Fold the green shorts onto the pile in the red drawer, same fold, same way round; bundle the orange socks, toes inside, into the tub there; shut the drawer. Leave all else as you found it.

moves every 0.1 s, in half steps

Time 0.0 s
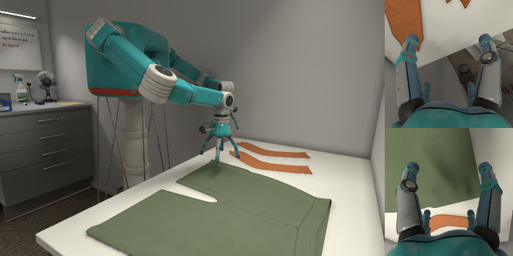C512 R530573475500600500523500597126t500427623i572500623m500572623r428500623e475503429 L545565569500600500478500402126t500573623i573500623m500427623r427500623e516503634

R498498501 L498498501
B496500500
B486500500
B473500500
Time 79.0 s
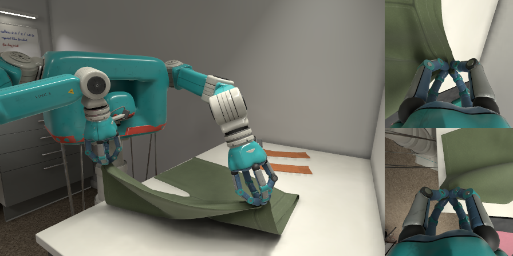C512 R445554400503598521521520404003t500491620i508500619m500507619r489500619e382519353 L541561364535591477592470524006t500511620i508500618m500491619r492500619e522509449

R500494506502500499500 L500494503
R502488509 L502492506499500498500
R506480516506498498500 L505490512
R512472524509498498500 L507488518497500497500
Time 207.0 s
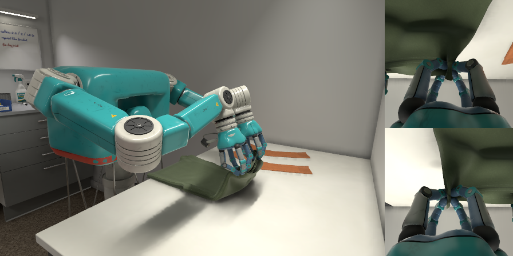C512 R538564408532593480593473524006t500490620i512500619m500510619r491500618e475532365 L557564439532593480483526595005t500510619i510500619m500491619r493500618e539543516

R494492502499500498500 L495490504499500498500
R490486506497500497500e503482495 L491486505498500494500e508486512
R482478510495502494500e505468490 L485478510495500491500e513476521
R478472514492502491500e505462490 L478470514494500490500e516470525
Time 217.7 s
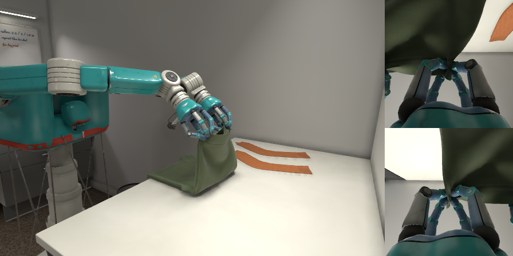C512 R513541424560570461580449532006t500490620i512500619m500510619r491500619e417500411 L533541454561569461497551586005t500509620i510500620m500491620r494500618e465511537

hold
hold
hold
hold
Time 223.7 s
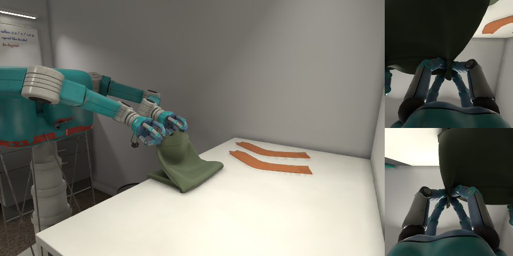C512 R475552448578536449560434546006t500490619i511500619m500510619r491500619e394505420 L495552479578536449517566573005t500509620i510500619m500491620r494500618e442529577

R510496497 L512496495 B493500501
R509498498 L510496497 B494500501
R504498499 L504496499
B498500500
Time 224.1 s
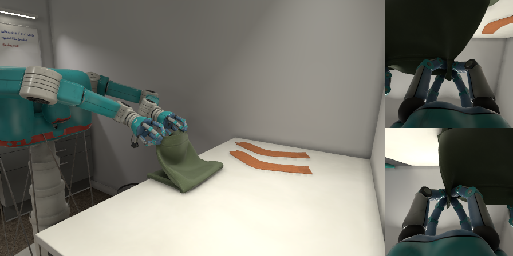C512 R475552449579536449559434546006t500490619i511500619m500510619r491500619e392506422 L494552479578536449517566573005t500509620i510500619m500491620r494500618e440529577

R499496498 L500498500
hold
hold
hold
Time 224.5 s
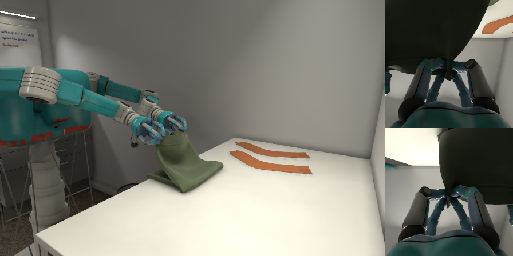C512 R475552449579536450559434546006t500490619i511500619m500510619r491500619e392506422 L494552479578536449517566573005t500509620i510500619m500491620r494500618e440529577

hold
R494500502 L494498502
R493504504499500498500 L493504504499500498500
R490510506497500497500 L491510508497500497500
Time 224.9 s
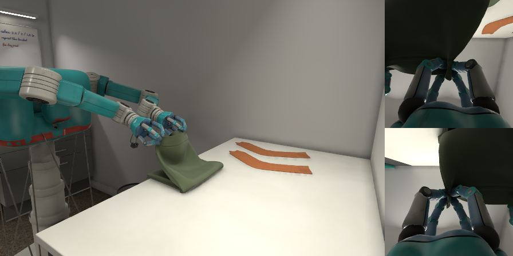C512 R474552449579535449559434546006t500490619i511500619m500510619r491500619e392506422 L494552479578535449517566573005t500509620i510500619m500491620r494500618e440530578

R487516509497500497500 L485516510497500497500
R481522511498500494500 L482520513498500494500
R478526511498500494500 L480524514496500493500
R476528512496500495500 L479526515496500493500
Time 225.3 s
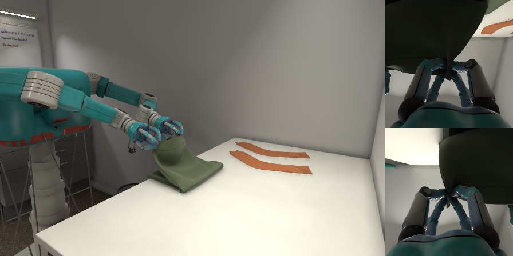C512 R471557451580532449557433547006t500490619i511500619m500510619r491500619e392510423 L491557482579532448520567571005t500509620i510500619m500491620r494500618e438535581

R478528514495500494500 L479528515498500494500
R478528514496502493500 L478528514496500495500
R479528513498502494500 L478528514495500494500
R478528514498500494500e500520516 L479528513496500493500e485528513
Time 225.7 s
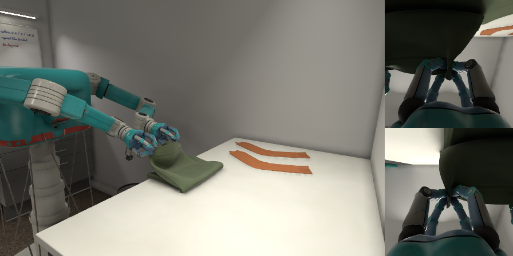C512 R467564454581527448554432549006t500490619i511500619m500510619r491500619e392516426 L486564485581527447523568569005t500509620i510500619m500491620r494500618e434542584

R476528512495500494500 L479528513496500493500e485526510
R478528514495500494500 L478528514495498494500
R479530513495500494500 L478530514495500494500
R479530513496500493500 L479528513496500493500
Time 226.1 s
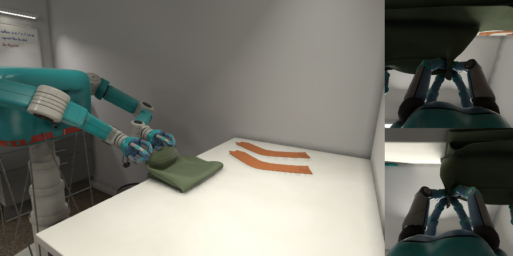C512 R462571457582521447551431552006t500490619i511500619m500510619r491500619e392521429 L482571487582521447526569567005t500509620i510500619m500491620r494500618e430549587

R481530511498500494500 L481530511498500494500
R481530511498500494500t500518487 L481532511495500494500
R481528511495500494500 L481530511495500494500
R484526511495500494500 L485526510498500494500
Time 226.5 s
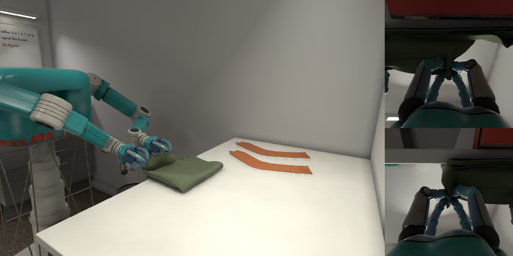C512 R458578459583516447548430554006t500490619i511500619m500510619r491500619e391528433 L478578490583516446529570565005t500509620i510500619m500491620r494500618e425556589

R487520506498500494500 L488520508498500494500e487514503
R490516506 L490516506e491510502
R494508502499500498500 L493508504499500498500
R496504501 L496502501499500498500
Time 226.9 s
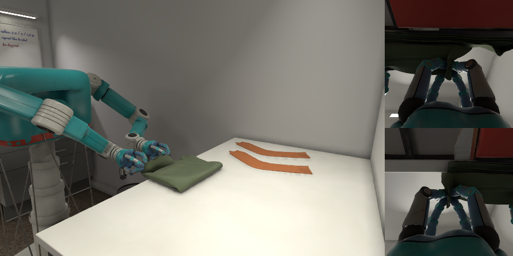C512 R457582460584513446546430555006t500490619i511500619m500510619r491500619e390531435 L476582491583513446531570564005t500509620i510500619m500491620r494500618e423558590

hold
hold
hold
hold
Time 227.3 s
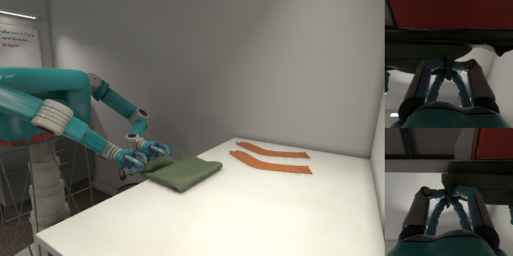C512 R456582460584512446546430555006t500490619i511500619m500510619r491500619e390532435 L476582491583512446531570564005t500509620i510500619m500491620r494500618e423558589

R497500503t500516489i474500481m500475481r523500482 L497500503t500481486i471500477m500528477
R494502502t500513492i477500486m500479486r520500487 L495504504t500487491i478500485m500521485r517500487
R494504502t500508495i484500491m500486491r513500492 L495506504t500501499i496500498m500503497r499500499
R494506502t500497500i498500499m500500499r499500500 L495504504t500509503i508500503m500491503r488500504
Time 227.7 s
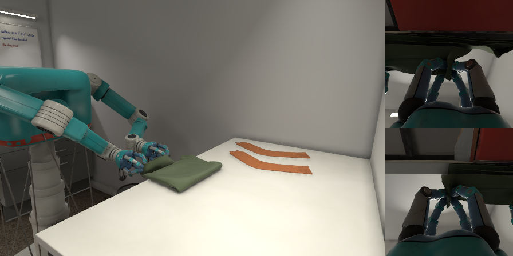C512 R456583461584512446546430555007t500490620i512500620m500510620r491500619e390532435 L476583491583512446532570564006t500510620i510500620m500490620r494500619e422559590

R494506502t500485503i514500503m500515503r484500504 L495504504t500518503i518500504m500481503r478500505
R494504502t500489503i510500503m500512503r487500504 L495504504t500513503i513500504m500487503r483500505
R494502502t500482503i519500503m500520504r479500504e501500507 L495504504t500513501i515500501m500485501r484500502
R493502504t500494501i508500502m500508502r492500502 L494502505t500503500i504500500m500496500r495500500
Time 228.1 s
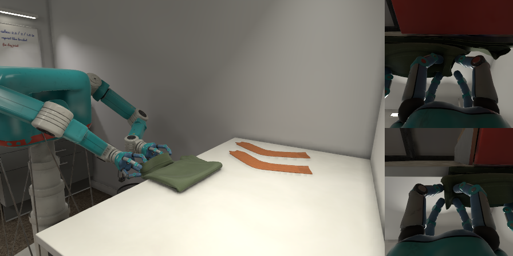C512 R455585461584512446546430555033t500476623i523500623m500522622r478500623e389533436 L475585492583512446532570564037t500525623i524500624m500475623r475500624e422560590

R491500505t500490500i512500500m500512500r488500500 L491502508t500509500i510500500m500490500r491500500
R487500506t500498500i503500500m500504500r497500500 L489500509t500503500i504500500m500497500r497500500
R479498510t500492500i508500500m500509500r491500500 L485496516t500508500i509500500m500491500r492500500
R473496515i506500500 L480494523r494500500
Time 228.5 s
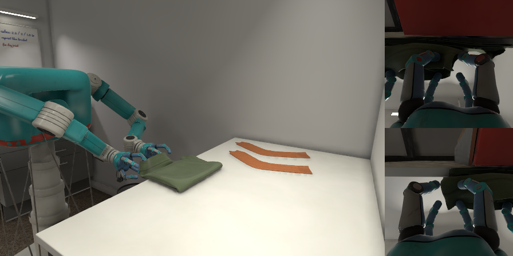C512 R452585462583512446546430555050t500468623i532500623m500531623r469500623e389534437 L473585494583512446531570564050t500532623i532500623m500468623r468500623e420560593

R464490520 L471490530
R457484524 L463484534t500502500e492492536
R456480525 L461478534
R458478525 L459478529
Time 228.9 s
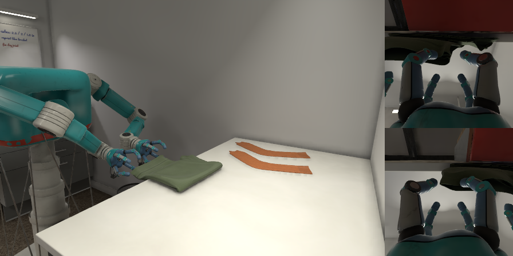C512 R444583467584513447546430555059t500463623i537500623m500536623r463500623e389534437 L466583501583512446531570564060t500536623i536500623m500463623r464500623e418559600

R464478523e505490515 L464478523
R472480519e508478522 L473482518
R485488510e506482519 L487488509
L494494502
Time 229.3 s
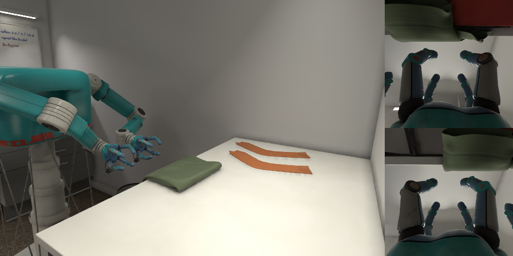C512 R438580471584512446546430555060t500463623i537500623m500536623r463500623e391530441 L460580505583512446531570564060t500537623i536500623m500463623r464500623e417558605

R499498498
hold
hold
hold
